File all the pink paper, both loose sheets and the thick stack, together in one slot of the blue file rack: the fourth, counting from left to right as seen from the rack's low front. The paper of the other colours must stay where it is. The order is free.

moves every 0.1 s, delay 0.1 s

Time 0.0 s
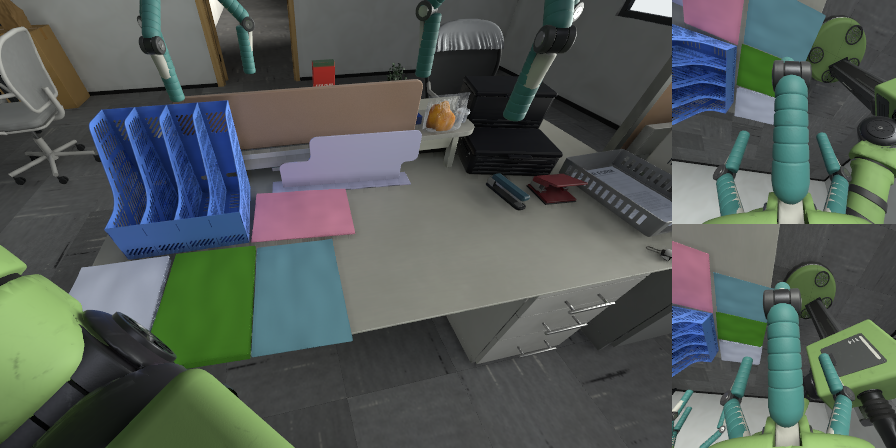C545 R533523315500600500584500446102e550497254 L461529339500600500584500446102e418496289

hold
L499500500
L496501502500499500500
L489503504501498499500
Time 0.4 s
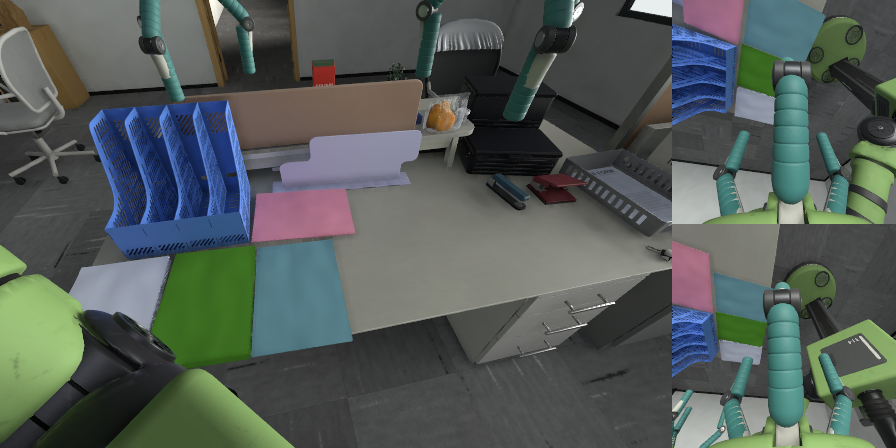C545 R533523315500600500584500446102e550497254 L461529339500600500584500446102e418496289

L481506508502497498500
L473509510502496497500e482512496
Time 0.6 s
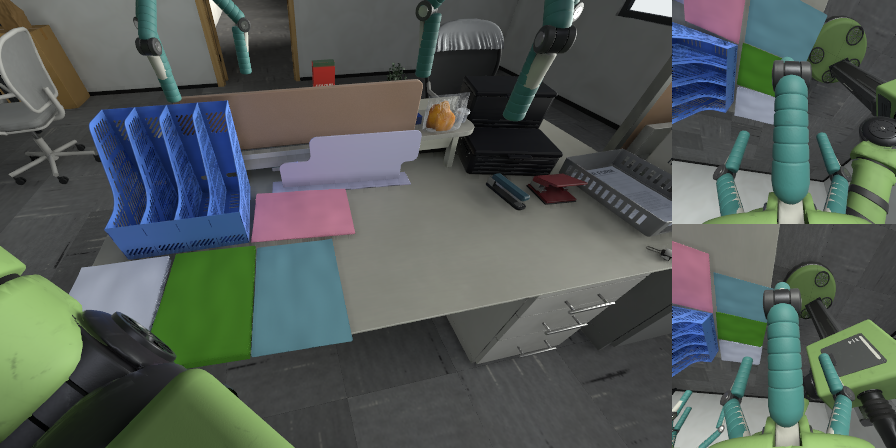C545 R533523315500600500584500446102e549497255 L460530339500600500584500446102e417496289

L466513513503495497500e478516495
L460518515503494496500e475520495
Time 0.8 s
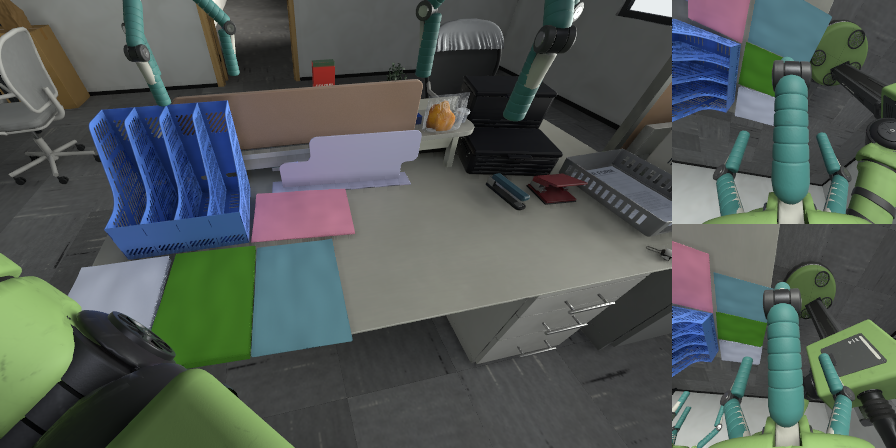C545 R533523315500600500584500446102e550497254 L454532341503600502586499449102e414499288

L456525516503494496500e471527496
L454532517502494496500e470532498
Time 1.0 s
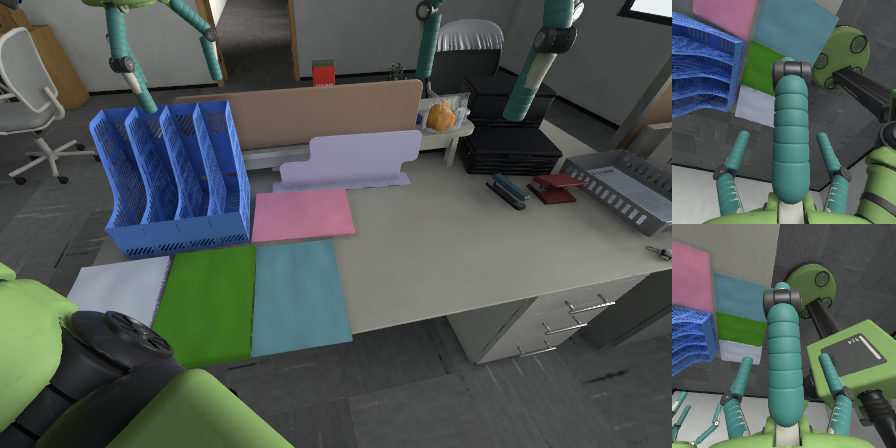C545 R533523315500600500584500446102e550497254 L449534343504600504587498451102e409502287

L455540518502495496500e470537500
L458547519501497496500e471541503
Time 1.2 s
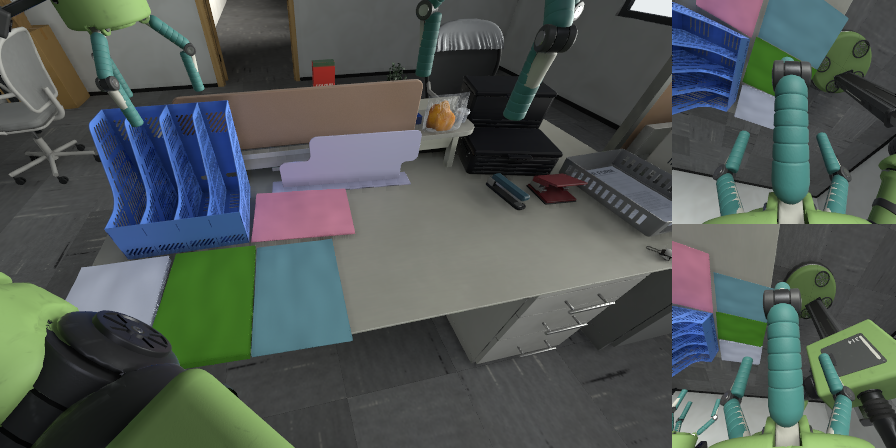C545 R533523315500600500584500446102e549497255 L439540347508600506589495455102e404507287

L464555519501499497500e473546505
L473561520500502498500e478549511
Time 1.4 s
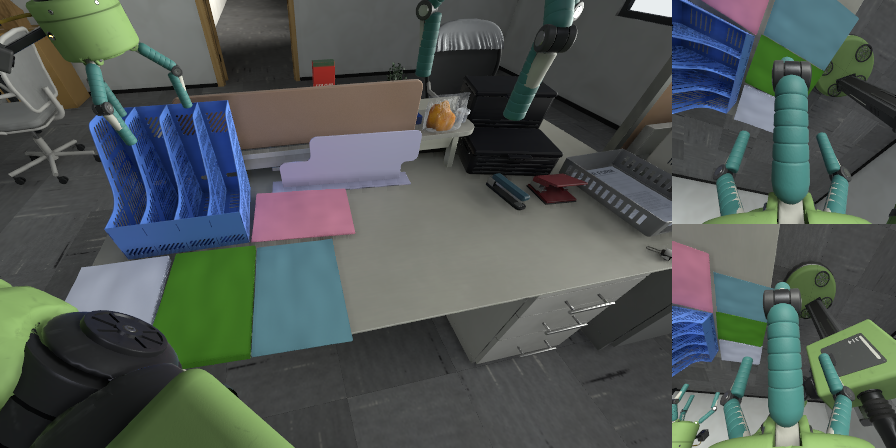C545 R533523315500600500584500446102e550497255 L433547349510599506590494457102e399514287

L484565521500505499500e484551517
L496567523500508500500e490551521
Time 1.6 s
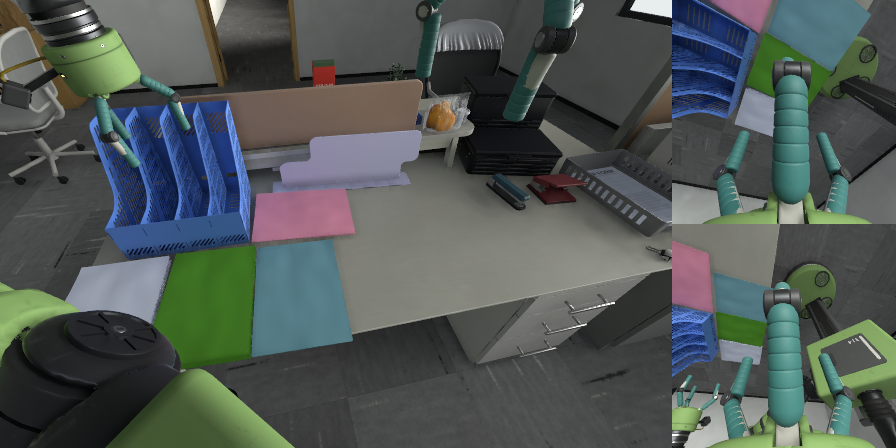C545 R533523315500600500584500446102e550497255 L427560354513599506589492456102e394523288

L509566524501511501500e496550525
L521563525503514503500e503547530
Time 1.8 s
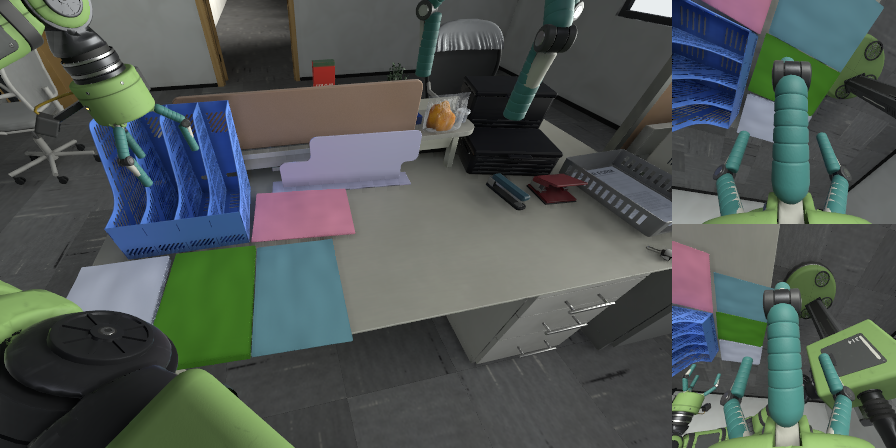C545 R533523315500600500584500446102e550497255 L426572358513599506587491451102e392532292

L532556526505518504500e509543533
L541549527506520506500e515537536
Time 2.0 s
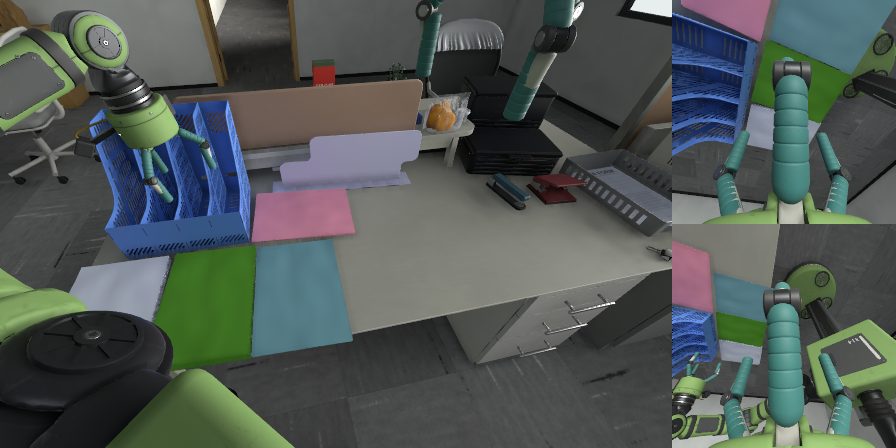C545 R533523315500600500584500446102e550497254 L430583362512599506582493443102e392541297

L548540527508522507500e521530537
L552531527510523508500e526523537
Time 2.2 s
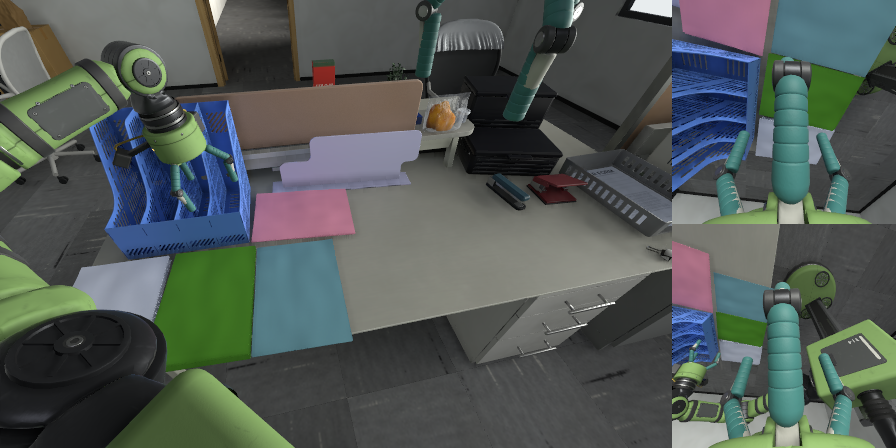C545 R533523315500600500584500446102e550497254 L437591367510599508574498433102e394548303

Re501500500 L554521526512523509500e528515535
L554512525513523510500e530509534
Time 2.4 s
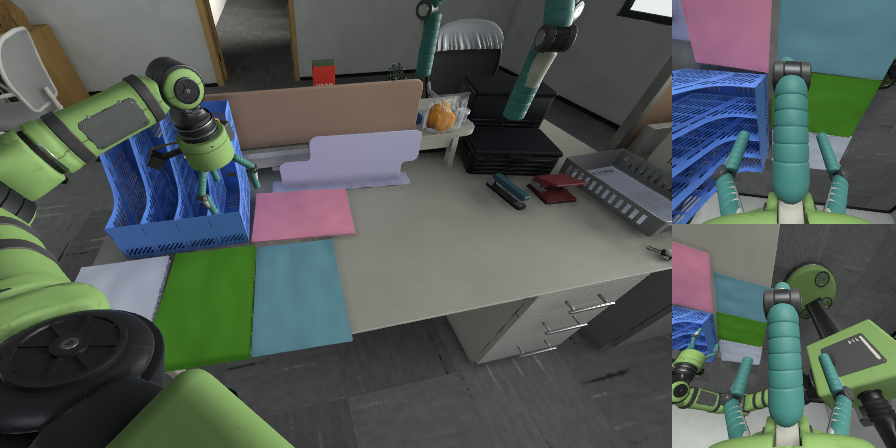C545 R533523315500600500584500446102e549497254 L444596371507599511567504426102e399552309

Re501500500 L554503524514523511500e531501531
Re500501500 L553498522515523512500e532496529
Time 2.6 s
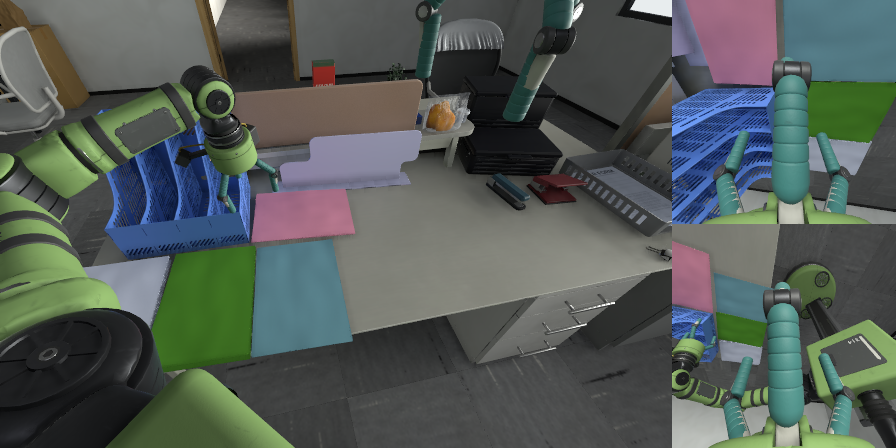C545 R533523315500600500584500446102e550497254 L456599376503598520552515416102e404555315

L546493520515520511500e529492522
L540490517515518510500e526491519
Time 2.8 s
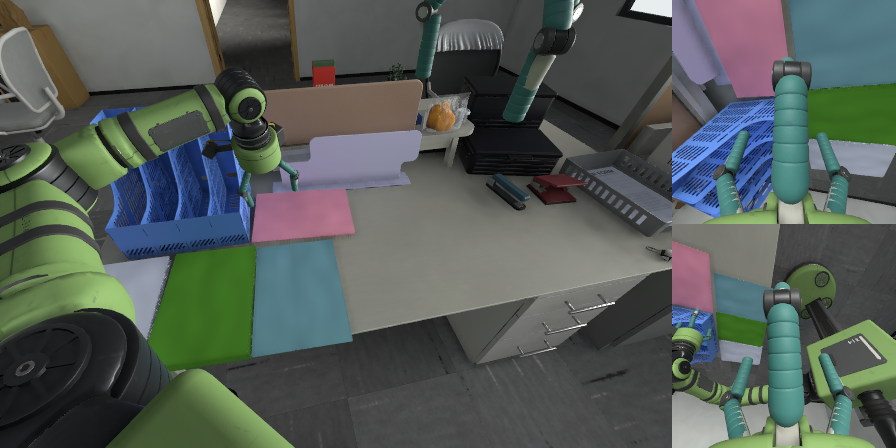C545 R533523315500600500584500445102e550497254 L465598380499596528539526412102e409554321

L535488515514516509500e522490515
L529488511512514508500e519490512
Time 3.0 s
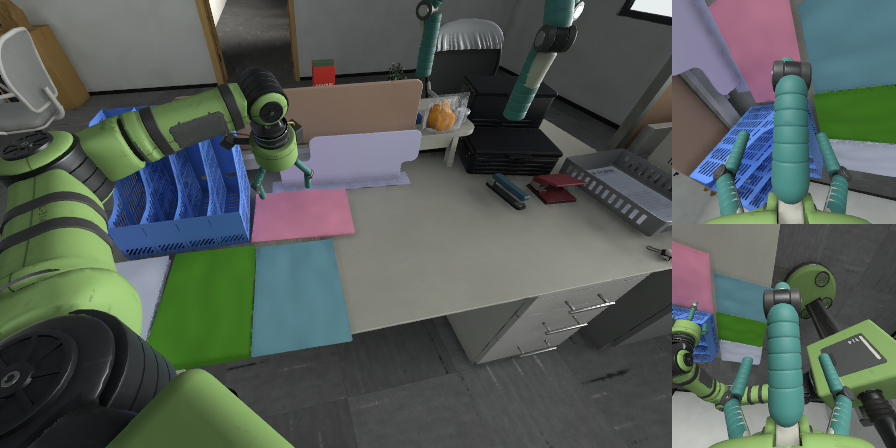C545 R533523315500600500584500446102e550497254 L470597383497594535530534411102e414553324

L523488509510511507500e516488509
L517490507508508505500
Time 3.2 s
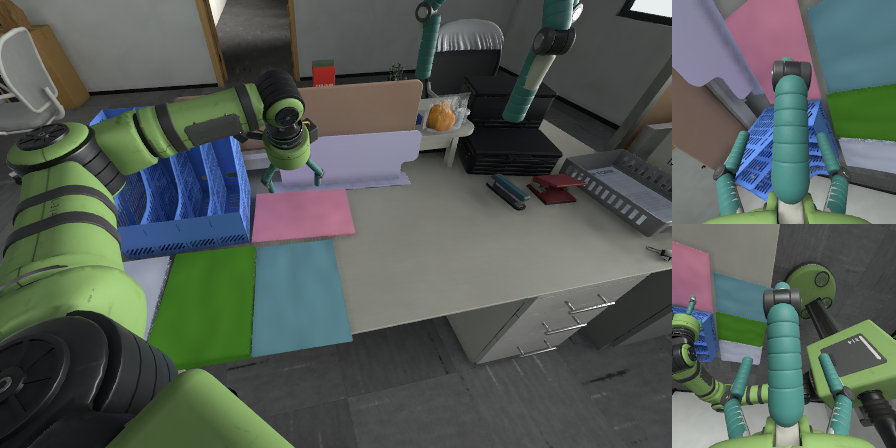C545 R533524315500600500584500446102e550497255 L477594385495590544518544412102e418551327

L512493505505505504500
L506496503503503502500
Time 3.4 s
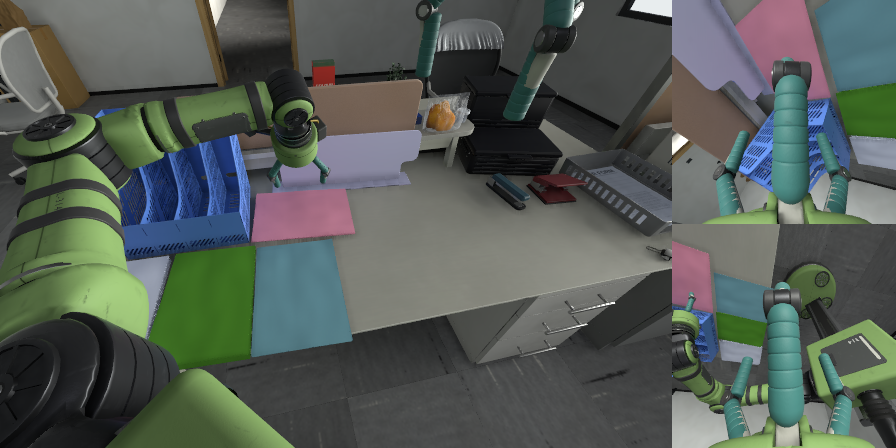C545 R533523315500600500584500446102e550497255 L480593386495588547513548413102e420549328

L502499501
hold
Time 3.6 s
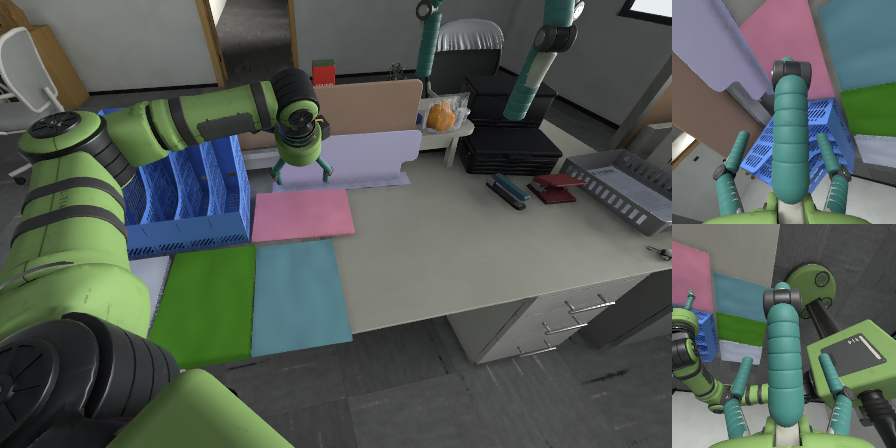C545 R533523315500600500584500446102e550497255 L481592387494587550510550414102e422548329

hold
L496508506
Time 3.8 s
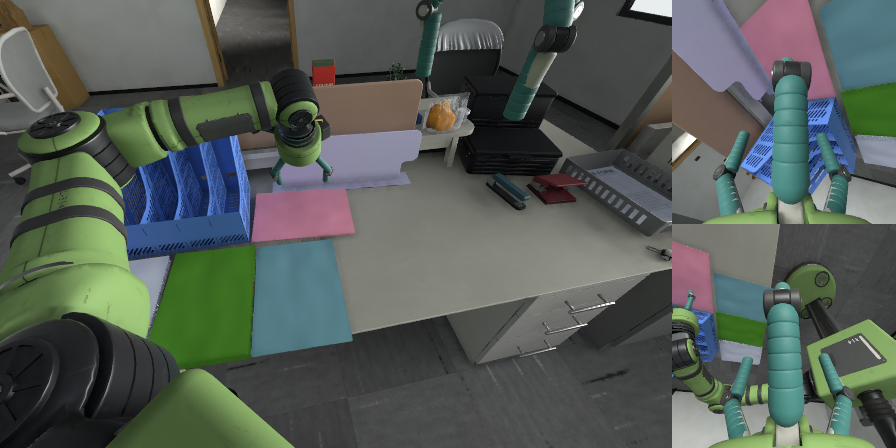C545 R533523315500600500584500446102e550497255 L481592387494586550510550414102e421548329

L492518513
L485532523
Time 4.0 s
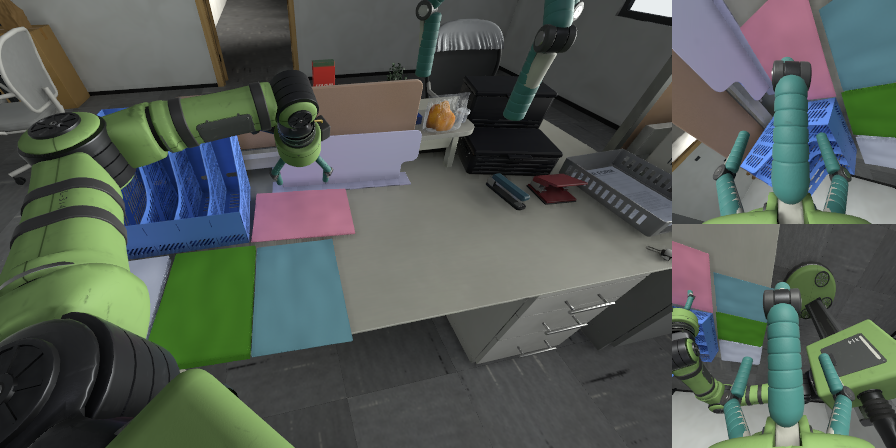C545 R533523315500600500584500446102e550497255 L481593388494586550510550414102e421549329

L481542530
L479548533
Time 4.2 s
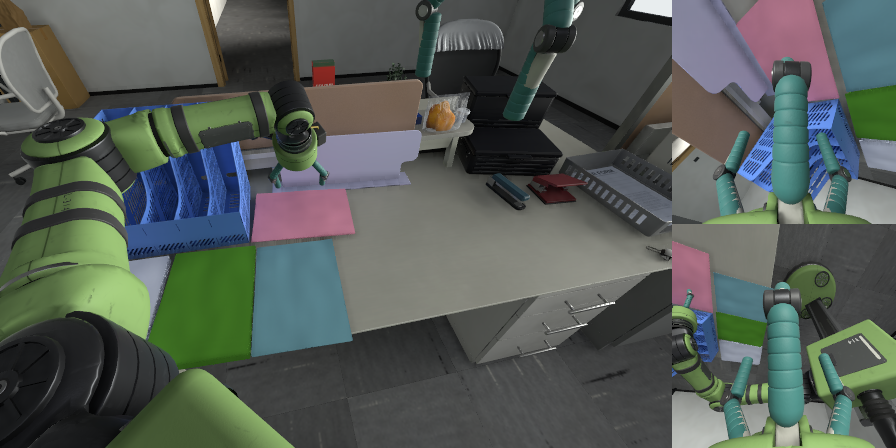C545 R533523315500600500584500446102e550497255 L479597391494587550510550414102e421550329

L480550533
L483552529500500499500e507513504
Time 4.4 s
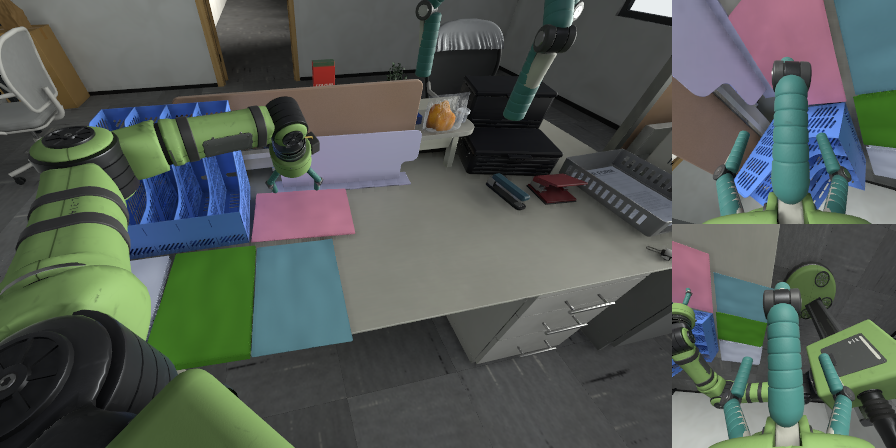C545 R533523315500600500584500446102e550497255 L474607398494587549510550414102e421553329

L485554526e510513505
L488555521
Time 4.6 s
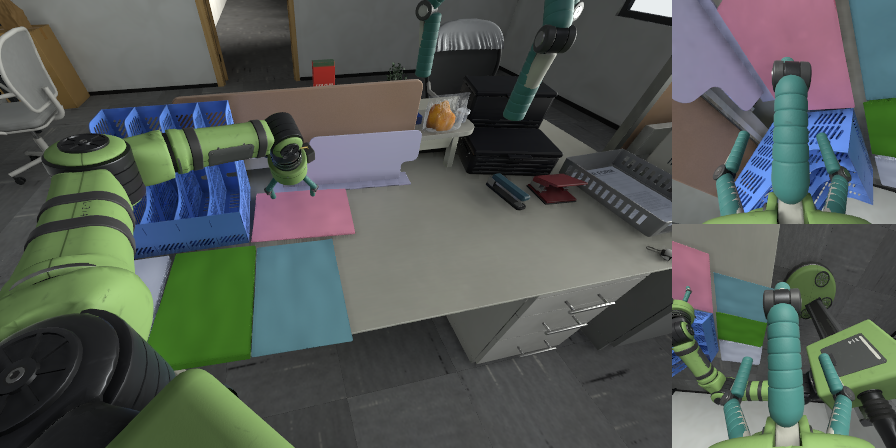C545 R533523315500600500584500446102e550497255 L471617403494587549510549414102e422556329

L491555515501500500500
L494552509
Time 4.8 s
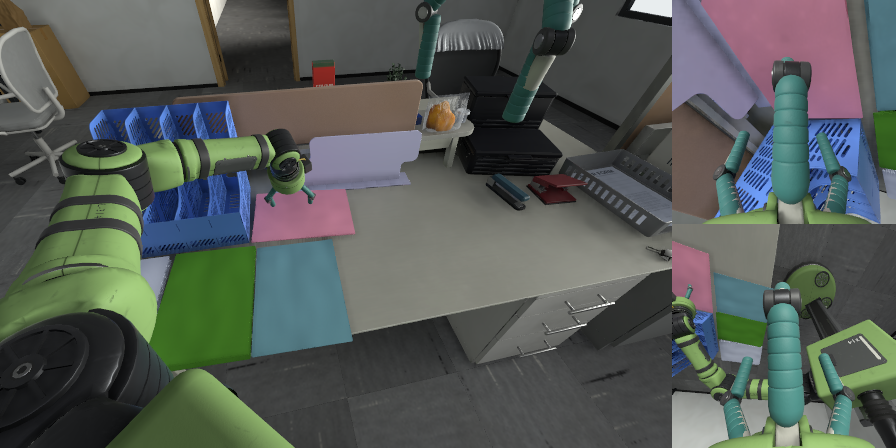C545 R533524315500600500584500446102e550497254 L469626407494587549510549414102e424558331

L497548504
L500540501
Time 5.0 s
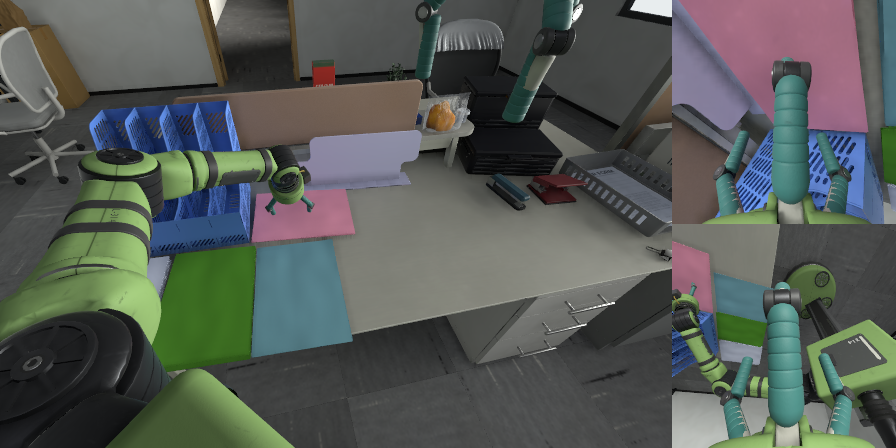C545 R533524315500600500584500446102e550497254 L468636408494587549511550414102e427562331

L500532500
L501523499
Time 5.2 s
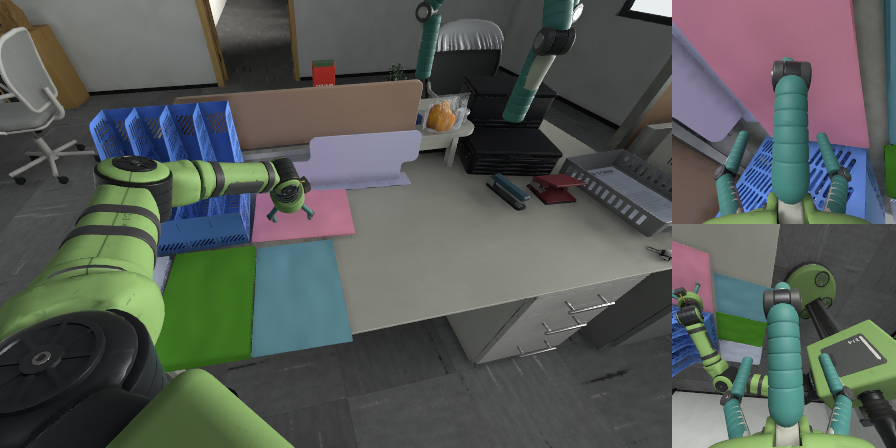C545 R533524315500600500584500446102e550497254 L468643409494587549510550414102e429565332

L500517500
L501513500
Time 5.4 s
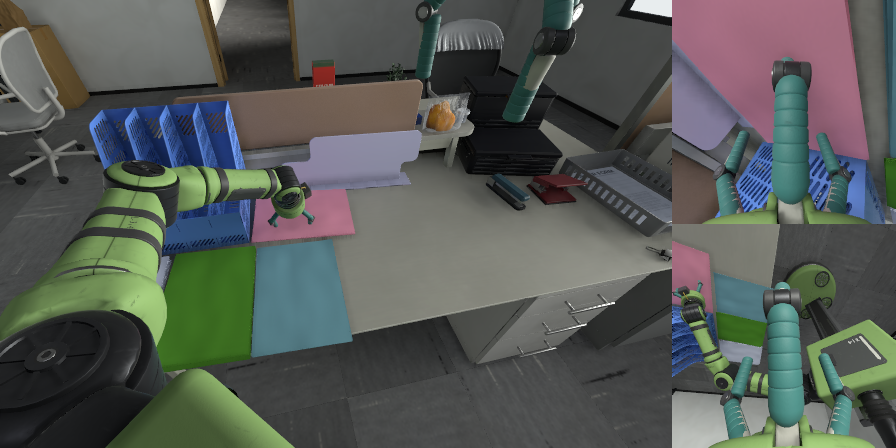C545 R533524315500600500584500446102e550497254 L468646409494587549511550414102e430567332

L500510500
hold
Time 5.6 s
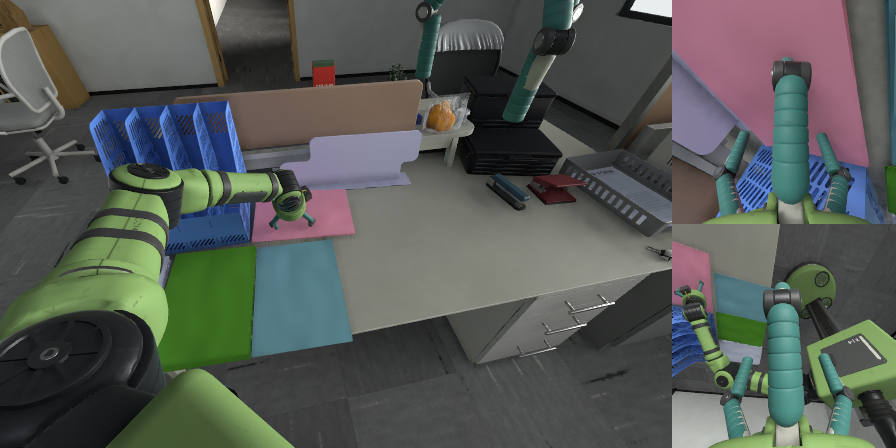C545 R533524315500600500584500446102e550497254 L468648409494587550510550414102e431568332

L500507500
hold
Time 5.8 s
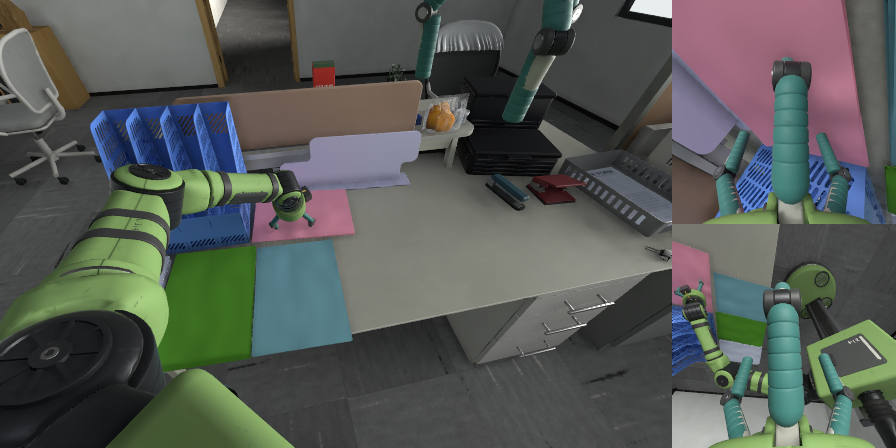C545 R533524315500600500584500446102e550497255 L468649409494586550510550414102e431568333

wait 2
L500508500
L501510500
L506511500
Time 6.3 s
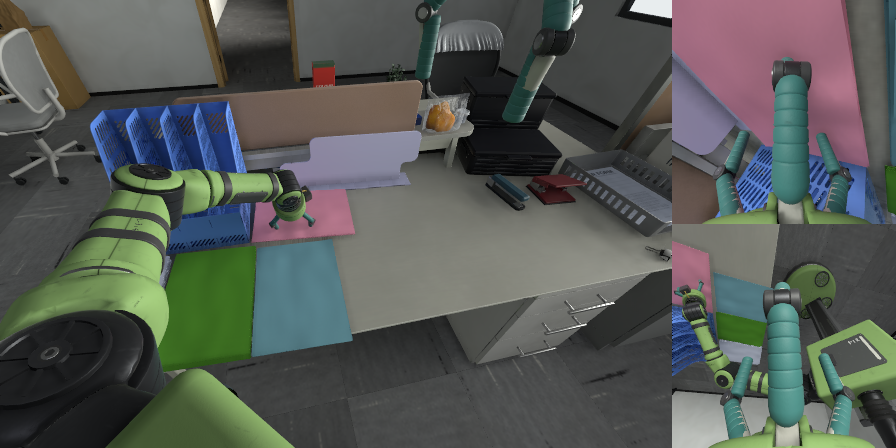C544 R533523315500600500584500446102e550497255 L468649409494587550510550414102e431568333

L514512501
L529512503
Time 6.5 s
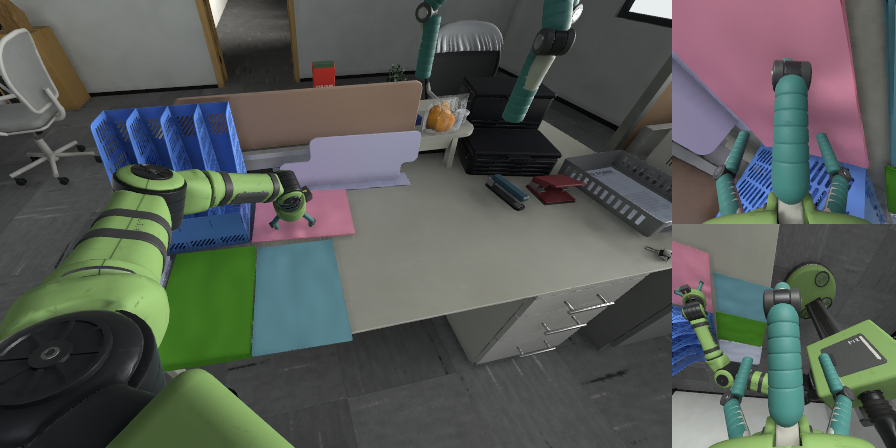C544 R533523315500600500584500446102e550497256 L469649410494587550510550414102e432569334

L545512505
L556512506
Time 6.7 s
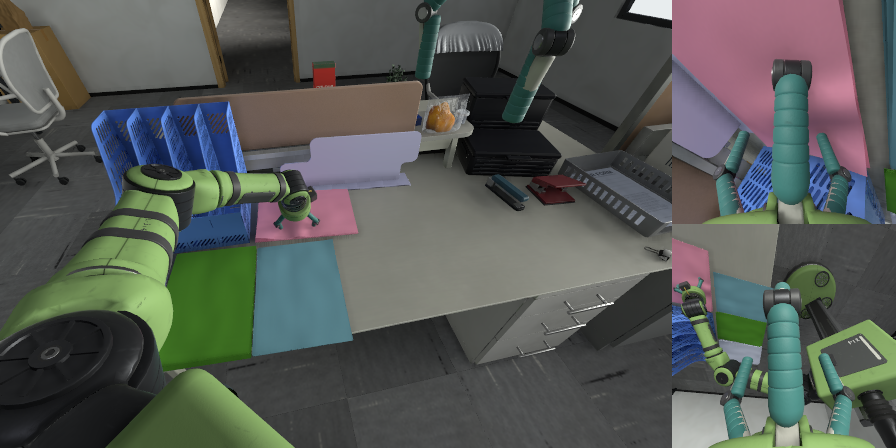C544 R533523315500600500584500446102e550497256 L473649410493587549510550414102e435569335

L558512506
L558512506
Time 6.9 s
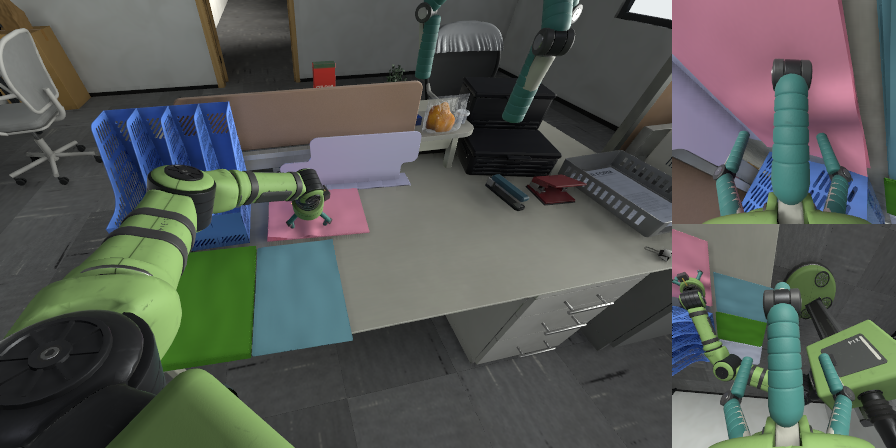C544 R533523315500600500584500446102e550497256 L482649411492587549509550414102e442571336

L557513506
L558513506
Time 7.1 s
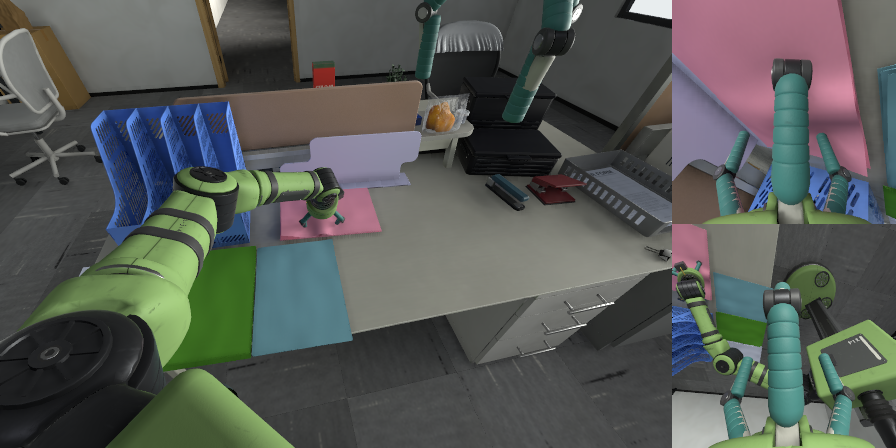C544 R533523315500600500584500446102e550497256 L491649412492587549509550414102e450572337

L558513506
L558513503501504497500
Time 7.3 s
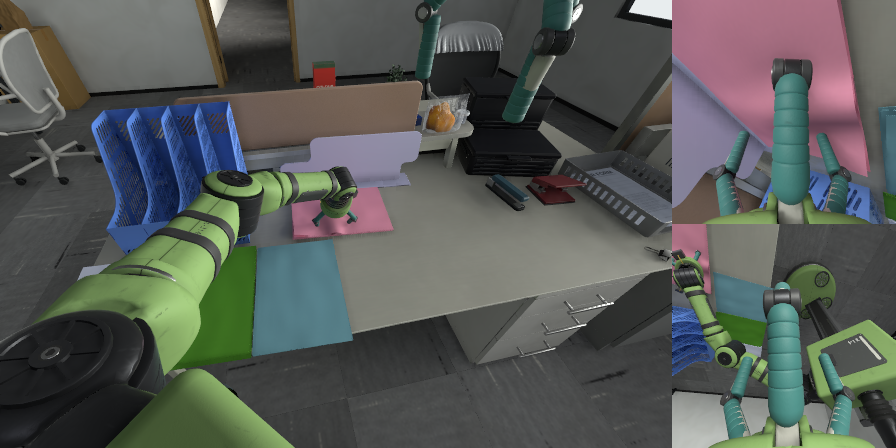C544 R533523315500600500584500446102e550497256 L500649413492587549509550414102e460574338

L556513499501508497500
L553513493500515497500
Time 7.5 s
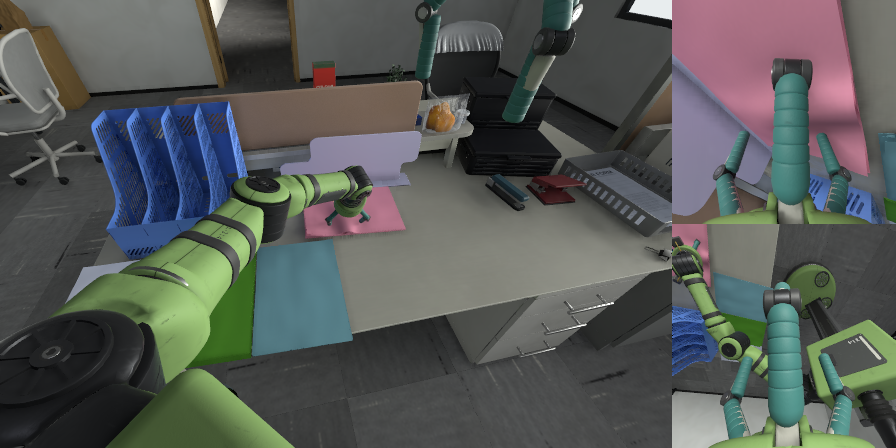C544 R533523315500600500584500446102e550497256 L509649414493587549507550413102e470576336

L549514488500519497500
L542514484500522497500
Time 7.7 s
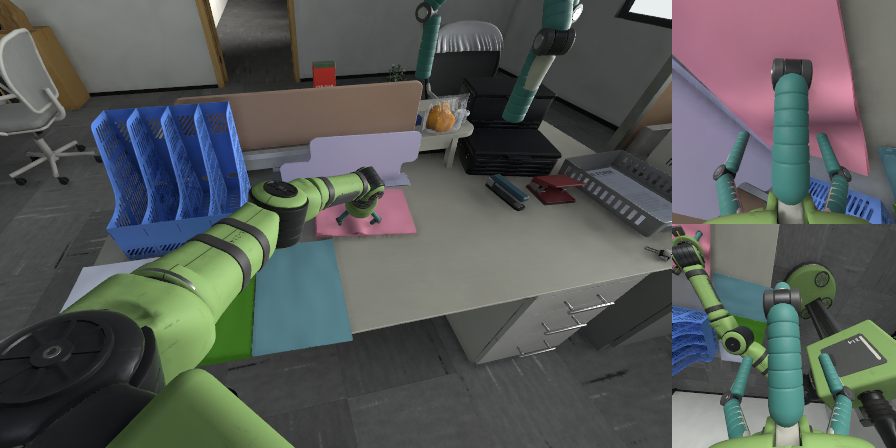C544 R533523315500600500584500446102e550497256 L518649413497587549499549413102e477577334

L537514480500522496500
L531514477500523496500
